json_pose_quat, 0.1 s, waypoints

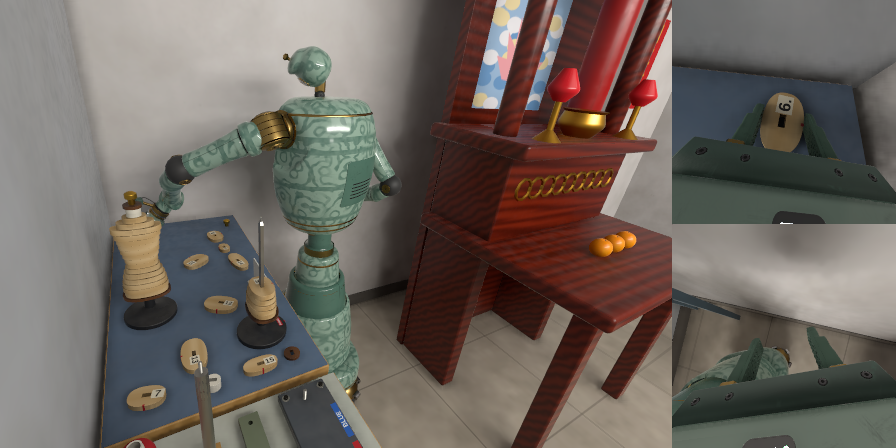R 207 -300 733, 49 0 -87, 0 -100 0, 62. L 557 470 818, 39 59 -70, 83 -56 0, 54. Base. Camera -744 1014 1485, 50 -76 -42, -81 -58 8
{"right": {"position": [0.207, -0.300, 0.733], "rotation": [0.001, 0.967, 0.001, 0.255], "gripper": 0.062}, "left": {"position": [0.557, 0.470, 0.818], "rotation": [0.182, -0.815, -0.434, -0.339], "gripper": 0.054}, "base": [0.000, 0.000, 0.000]}

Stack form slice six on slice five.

{"right": {"rotation": [-0.002, 0.966, 0.004, 0.259]}, "left": {"position": [0.556, 0.470, 0.822], "rotation": [0.179, -0.816, -0.430, -0.344], "gripper": 0.050}, "base": [0.000, 0.000, -0.001]}
